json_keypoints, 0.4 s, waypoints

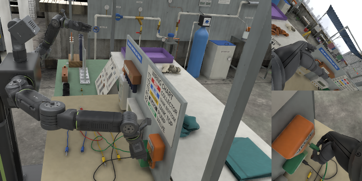R 598 -535 189, 33 60 -73, 15 -80 -59, 4, tips 16 27 90, 15 49 91, 6 38 53, -9 36 47, -19 36 43. L 396 305 531, 48 -88 0, -87 -47 16, 81, tips 13 10 103, 18 -89 104, 3 -89 105, -11 -90 102, -24 -88 86. Base. Camera 317 -1246 879, 26 85 -46, 96 -25 10
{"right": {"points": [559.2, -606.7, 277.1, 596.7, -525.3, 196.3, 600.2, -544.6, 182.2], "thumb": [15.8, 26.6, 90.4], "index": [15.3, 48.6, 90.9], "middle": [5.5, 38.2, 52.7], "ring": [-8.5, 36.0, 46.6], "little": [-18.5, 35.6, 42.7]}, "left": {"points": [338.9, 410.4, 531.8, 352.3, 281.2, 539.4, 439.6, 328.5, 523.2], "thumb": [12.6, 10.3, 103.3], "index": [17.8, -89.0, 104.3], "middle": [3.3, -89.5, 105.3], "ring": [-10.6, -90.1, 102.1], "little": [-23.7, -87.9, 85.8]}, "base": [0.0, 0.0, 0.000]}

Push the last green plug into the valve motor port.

{"right": {"points": [561.2, -606.9, 276.9, 599.5, -527.2, 195.1, 602.5, -543.2, 183.5], "thumb": [16.5, 33.6, 87.7], "index": [16.4, 42.4, 87.9], "middle": [5.6, 37.5, 53.3], "ring": [-9.1, 35.6, 46.9], "little": [-18.2, 35.7, 42.8]}, "left": {"points": [338.6, 410.4, 531.7, 352.1, 281.2, 539.5, 439.4, 328.5, 523.3]}}
